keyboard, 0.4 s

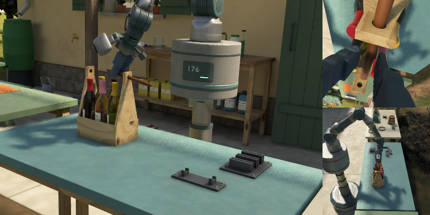R -176 234 1533, -41 87 29, -58 0 -81, 26. Base. Camera 514, 1 23 97, 100 -4 0

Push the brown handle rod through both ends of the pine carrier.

> d2 f2 w2
